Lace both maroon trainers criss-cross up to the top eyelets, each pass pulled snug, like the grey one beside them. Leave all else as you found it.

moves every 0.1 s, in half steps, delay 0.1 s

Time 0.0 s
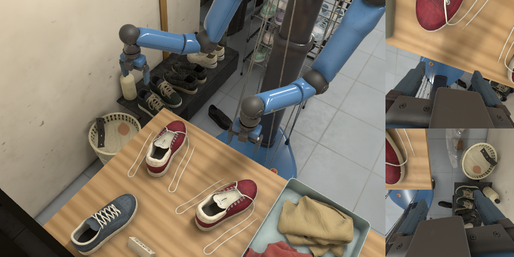C554 R442757500500600500410500543094e516721520 L550765421500600500409500543094e616721464

hold
E510499
E535496
E568492
E597488
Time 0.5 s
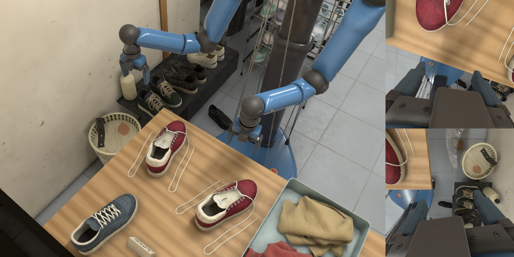C554 R442757500500600500410500543094e516721520 L550765421500600500409500543094e616721464

E612486
E608487
E586489
E553494
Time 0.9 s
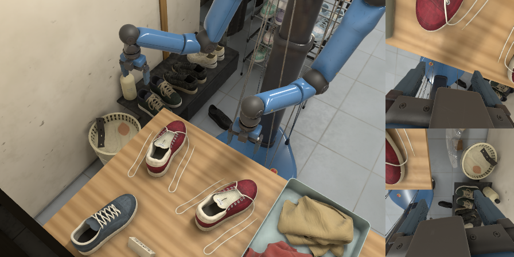C554 R442757500500600500410500543094e516721520 L550765421500600500409500543094e616721464

hold
hold
hold
hold
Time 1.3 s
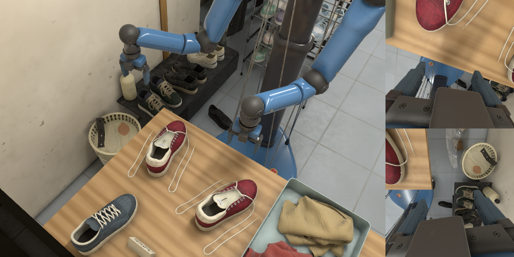C554 R442757500500600500410500543094e516721520 L550765421500600500409500543094e616721464

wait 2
R515496490498500505460 L520492498496500500460
R534492474495498512460 L544482494490500499460
R557486459494498515460 L571472488484498495460
R576480444493496513460 L592464485479498496500
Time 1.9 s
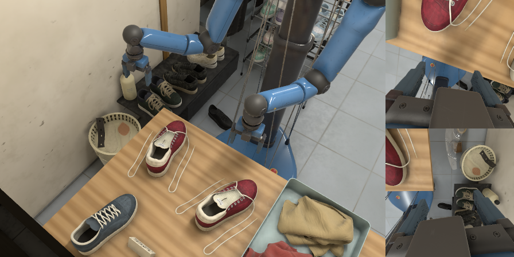C554 R446756497494600498409496542079e524724521 L556763420501600495409503542094e622723468

R588478435492496511460 L608458484476498495460
R592478431492496507460 L613456481475496491460
R593480428491496505464 L611456482474496490460
R593480428490496503500 L610456480475496489467
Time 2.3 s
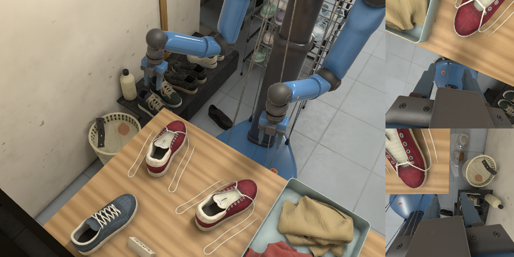C554 R463752484487599493409491540036e535726522 L577755417505598479409512539047e633726474

R593480428489496501500 L609456483476494486500
R593480428489494501500 L611456482478492485500
R593478428488494500500 L613456481481490483500
R594478427487494498500 L610456480485488481500
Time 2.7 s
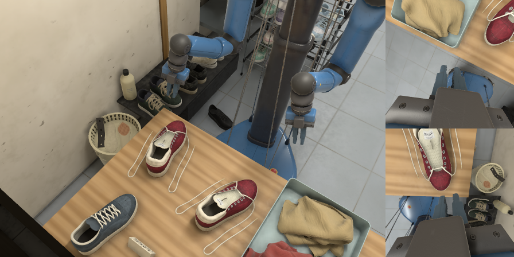C554 R486747466485598485408491537014e544727527 L604744412516591462409529531014e646727485

R593480425489494497500 L602458482485488481500
R592480426488496495500 L590464484486490483500
R592478426490496494500 L565474489490492487500
R593478425490494494500 L541484491493496492500
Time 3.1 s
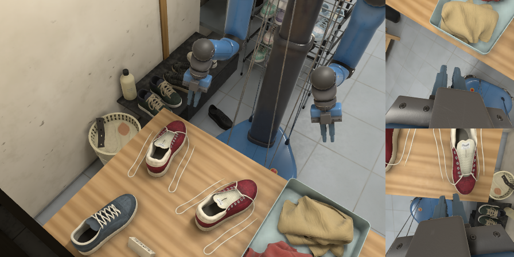C554 R504743452487596477406495535014e545727526 L623736409528585455411541521014e649726490

R593478425489494492500 L520492496
R592478426489494492500 L506498499499498498500
R584480433489494492500
R574484440491496491500
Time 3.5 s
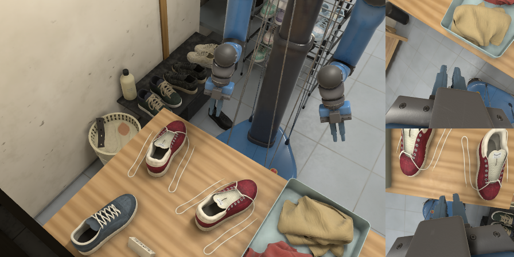C554 R525738437491595470405501531014e544726520 L629734408532582453412545518014e650726491

R554488456493496492500
R536492473495496496500
R516494487496498497500
R503498496
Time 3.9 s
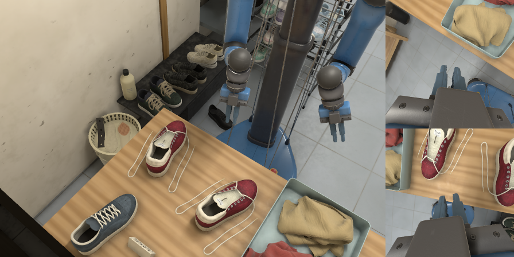C554 R537735427496593465404507528014e545726514 L629734408533582453412545518014e650726491

R500500500
hold
hold
R500510500e500510500 L500510500e500510500
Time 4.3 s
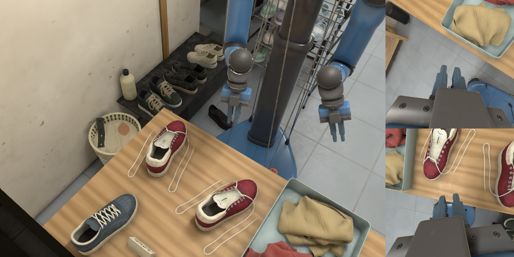C554 R538735426497593464404508528014e545726513 L629734408533582453412545518014e650726491

R500524500e500526500 L500526500e500526500
R500540500e500538500 L500540500e501538502
R500550500e500542504 L500548500e502540503
R500550500e500542504 L500548500e503540505
